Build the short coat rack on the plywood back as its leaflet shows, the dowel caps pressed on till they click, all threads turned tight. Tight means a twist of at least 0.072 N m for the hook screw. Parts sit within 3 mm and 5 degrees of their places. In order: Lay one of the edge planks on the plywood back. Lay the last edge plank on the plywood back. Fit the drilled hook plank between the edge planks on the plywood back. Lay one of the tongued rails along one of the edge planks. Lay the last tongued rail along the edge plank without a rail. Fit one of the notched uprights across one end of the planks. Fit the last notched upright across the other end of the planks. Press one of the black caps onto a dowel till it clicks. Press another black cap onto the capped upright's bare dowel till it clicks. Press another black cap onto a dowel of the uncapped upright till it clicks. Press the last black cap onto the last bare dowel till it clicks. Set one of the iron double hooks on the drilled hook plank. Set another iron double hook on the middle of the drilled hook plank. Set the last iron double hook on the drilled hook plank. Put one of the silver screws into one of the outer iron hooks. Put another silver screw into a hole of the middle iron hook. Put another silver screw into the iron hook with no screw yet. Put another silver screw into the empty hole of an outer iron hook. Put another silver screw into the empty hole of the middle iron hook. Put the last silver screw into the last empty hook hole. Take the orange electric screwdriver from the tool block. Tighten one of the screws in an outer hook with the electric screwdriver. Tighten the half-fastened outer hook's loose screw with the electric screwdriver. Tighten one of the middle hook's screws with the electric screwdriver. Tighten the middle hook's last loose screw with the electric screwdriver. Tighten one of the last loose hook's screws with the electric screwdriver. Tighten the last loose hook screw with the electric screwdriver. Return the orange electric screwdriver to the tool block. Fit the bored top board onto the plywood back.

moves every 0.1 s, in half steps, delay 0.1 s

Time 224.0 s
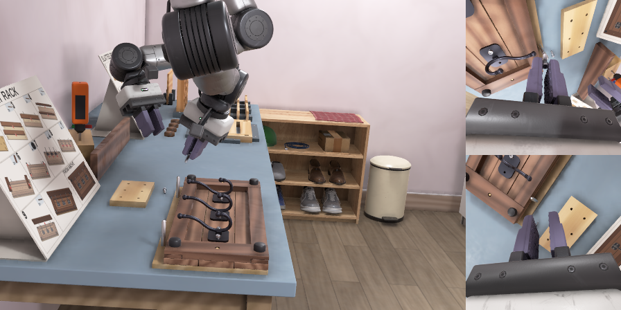C514 R463579583541582460426505433017e515519635 L487584560468592521412463528008e493516472

R515542513546548526500 L560536469482464459500
R517542511545548527500 L550542472484468466500
R517548511542542525500 L535544480489478475500
R517560511537536521500e514480452 L518542491495490488500
R509566508527526515500e492504485 L504532498
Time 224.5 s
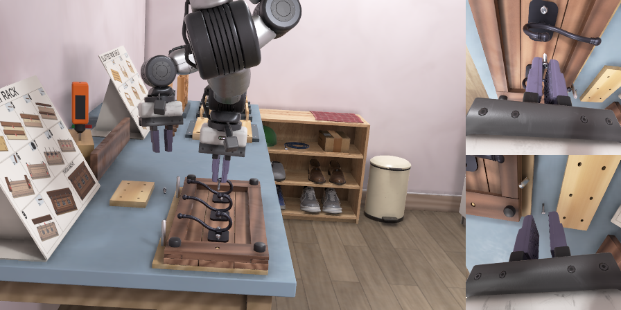C514 R467591587508599489404504473017e530508622 L502595551498600501400498502008e500516476

R505560504e478518508 L499514502
R502542501e479516509
R501518498e492506504
hold
hold
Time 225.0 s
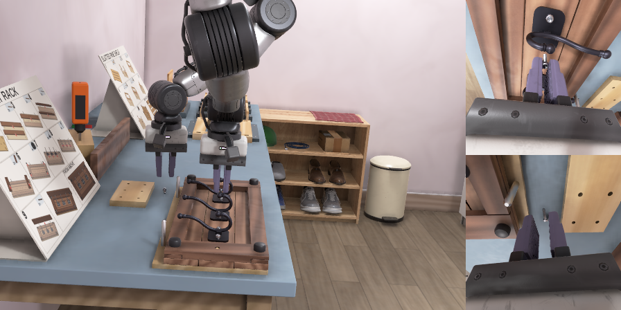C514 R469604588501600500401501485017e526510621 L502599551500600500400500501008e500517478

hold
R500500500
L500504500
L502510501
L502512501498500499500
L500512500
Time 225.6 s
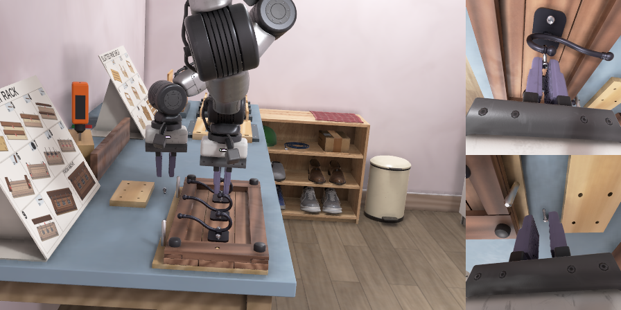C514 R469604588501600500401501485017e526510621 L502601551500600500400500501008e500517478

L497510500
L500510500
L500512500498500499500
L500512500
L499510502
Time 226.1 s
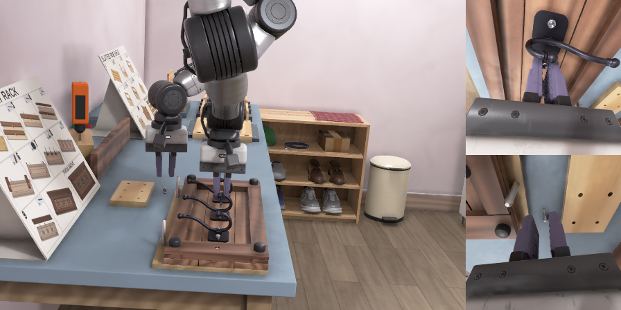C514 R469604588501600500401501485017e526510621 L502604551501600499400501501008e499518480

R500500500 L500510500
L500512500
L500512500
L500510500
L500510500
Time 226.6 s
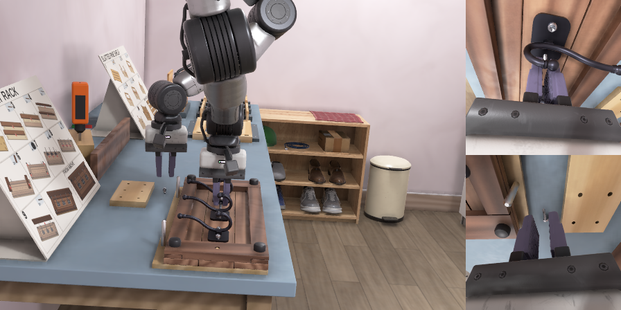C514 R469604588501600500401501485017e526510621 L502607551501600499400501501008e499519482

L500512500
L500512500
L499510502
L500506500
L500502500
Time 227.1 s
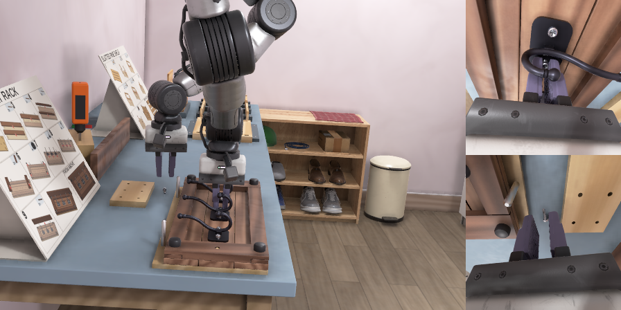C514 R469604588501600500401501485017e526510621 L502610551501600499400501501008e498520483

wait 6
L500500500500500500510
hold
hold
hold
hold
hold
R500504500 L500496500
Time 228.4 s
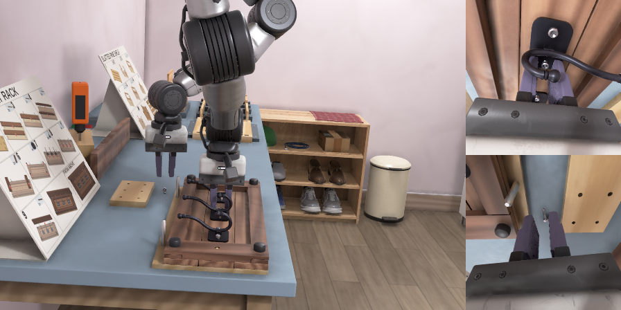C514 R469604588501600500401501485017e526510621 L502610551501600499400501501018e498520483

R500522500 L500480500
R500542500 L500458500
R500548500 L500428500
R500542500 L500406500
R500530500 L500392500
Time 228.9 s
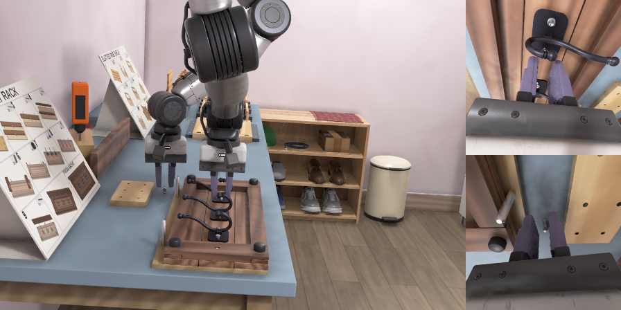C514 R468611588501600500401501485017e522513620 L502600551501600499400501501018e500517479

R500520500 L498384499
R500510500 L494382498e510480472
L485392493
L450426476
L417462456500500500500
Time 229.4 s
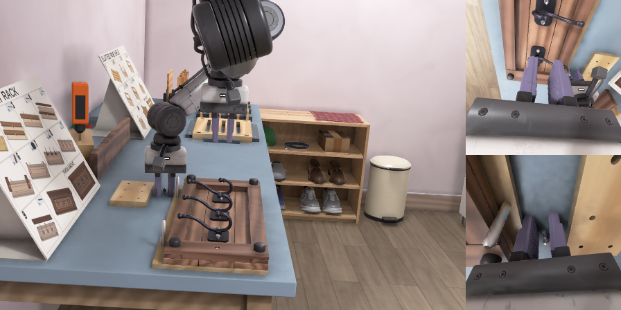C514 R468616588501600500401501485017e520515619 L501570551501600499400501501018e503511470

L399488449
R500500500 L405498451502500501500
L426500464
L449500473
L473500488
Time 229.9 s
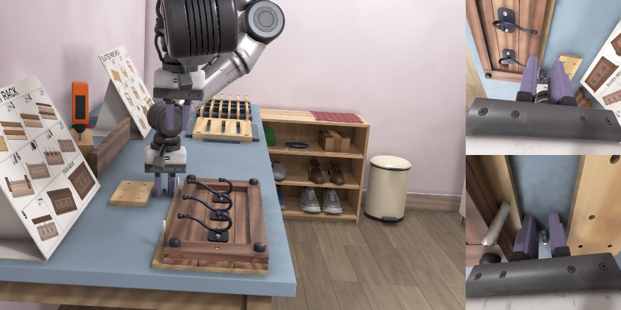C514 R468616588500600500401500485017e520515619 L478565539501600500400501501018e491508459

hold
hold
hold
R500500500500500500483 L500500500500500500503
hold
hold
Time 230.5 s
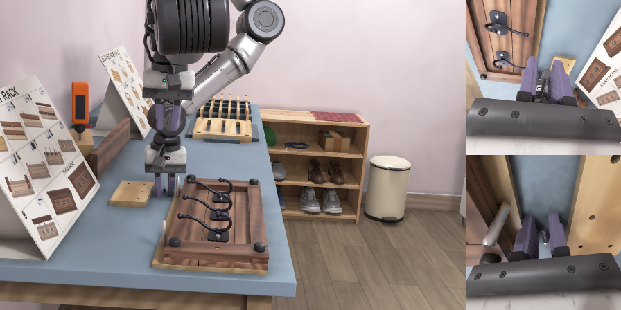C514 R469616588501600500401501485017e520515619 L474565537501600500400501501018e489508458

hold
hold
hold
R500496500
R500478500
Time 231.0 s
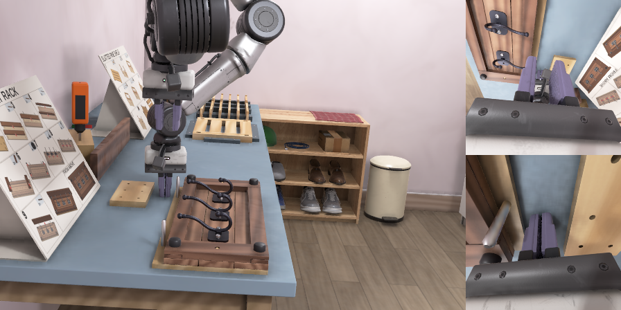C514 R469616588501600500401501485002e520515619 L474565537501600500400501501021e489508458

R500458500500498503500e524486509
R502446494499482510500e533482525
R502444488497464519500
R504458483495452525500
R504474480495444527500
